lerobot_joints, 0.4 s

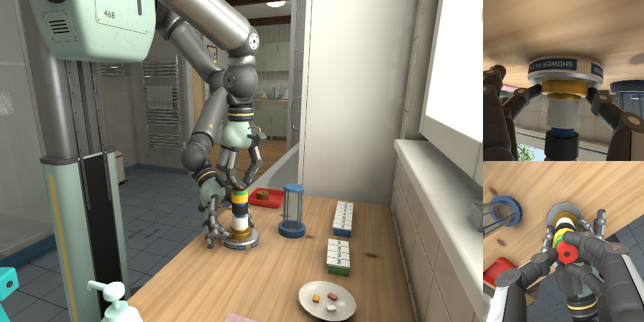R joints 85 18 -115 86 -63 -3 -76, 521 -85 160, 0 0 -100, -57 -82 0, 21, tips 0 -16 143, 23 8 143, 0 24 147, -23 8 143. L joints 43 12 -113 77 25 -46 -16, 512 -86 35, 70 -34 -62, 43 90 0, 52, tips 0 37 144, 23 -78 145, 0 -33 146, -23 -78 145. Torso joints 902. Base. Camera 773 -702 385, -36 90 -25, 93 38 0
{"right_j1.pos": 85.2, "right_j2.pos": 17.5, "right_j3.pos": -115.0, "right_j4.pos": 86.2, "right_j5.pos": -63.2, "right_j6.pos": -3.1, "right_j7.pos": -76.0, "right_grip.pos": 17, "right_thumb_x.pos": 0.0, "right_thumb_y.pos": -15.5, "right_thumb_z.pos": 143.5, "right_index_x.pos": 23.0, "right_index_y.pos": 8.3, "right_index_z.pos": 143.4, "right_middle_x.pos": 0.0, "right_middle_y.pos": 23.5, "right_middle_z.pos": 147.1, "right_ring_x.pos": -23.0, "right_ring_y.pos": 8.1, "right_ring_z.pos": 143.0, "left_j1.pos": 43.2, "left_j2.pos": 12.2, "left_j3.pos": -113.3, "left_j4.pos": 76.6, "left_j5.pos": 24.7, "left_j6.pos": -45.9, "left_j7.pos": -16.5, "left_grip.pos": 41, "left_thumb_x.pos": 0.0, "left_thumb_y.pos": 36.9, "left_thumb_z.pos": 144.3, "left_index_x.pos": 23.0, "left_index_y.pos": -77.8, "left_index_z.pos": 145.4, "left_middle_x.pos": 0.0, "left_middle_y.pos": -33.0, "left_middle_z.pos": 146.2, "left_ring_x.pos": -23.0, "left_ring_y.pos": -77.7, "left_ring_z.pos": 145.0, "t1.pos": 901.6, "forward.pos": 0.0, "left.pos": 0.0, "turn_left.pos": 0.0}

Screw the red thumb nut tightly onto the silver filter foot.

{"right_j1.pos": 80.0, "right_j2.pos": 19.6, "right_j3.pos": -106.7, "right_j4.pos": 85.0, "right_j5.pos": -69.1, "right_j6.pos": -7.9, "right_j7.pos": -29.0, "right_grip.pos": 6, "right_thumb_x.pos": 0.0, "right_thumb_y.pos": -13.9, "right_thumb_z.pos": 143.3, "right_index_x.pos": 23.0, "right_index_y.pos": 14.4, "right_index_z.pos": 145.8, "right_middle_x.pos": 0.0, "right_middle_y.pos": 14.8, "right_middle_z.pos": 145.0, "right_ring_x.pos": -23.0, "right_ring_y.pos": 15.0, "right_ring_z.pos": 145.4, "left_j1.pos": 42.9, "left_j2.pos": 12.0, "left_j3.pos": -113.4, "left_j4.pos": 76.1, "left_j5.pos": 24.5, "left_j6.pos": -45.7, "left_j7.pos": -16.3, "left_grip.pos": 30, "left_thumb_x.pos": 0.0, "left_thumb_y.pos": 5.1, "left_thumb_z.pos": 134.5, "left_index_x.pos": 23.0, "left_index_y.pos": -77.7, "left_index_z.pos": 145.5, "left_middle_x.pos": 0.0, "left_middle_y.pos": 12.1, "left_middle_z.pos": 127.1, "left_ring_x.pos": -23.0, "left_ring_y.pos": -77.8, "left_ring_z.pos": 144.9, "t1.pos": 901.7, "forward.pos": 0.2, "left.pos": -0.2, "turn_left.pos": 0.0}
